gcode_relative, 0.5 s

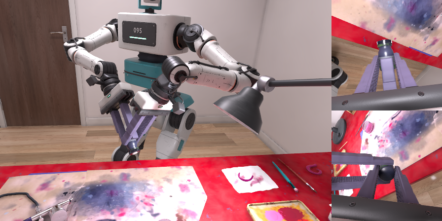R 489 284 101, 26 69 -67, 15 -72 -68, 32. L 490 290 99, 24 -42 -88, 95 -7 29, 33. Camera 931 732 454, -75 -54 -38, -60 80 5

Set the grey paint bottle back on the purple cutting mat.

T1 G91 G1 X-0.4 Y-2.3 Z1.9 A0.0 B0.0 C0.0 S52.4
T2 G91 G1 X0.0 Y0.0 Z0.0 A0.0 B0.0 C0.0 S0.0
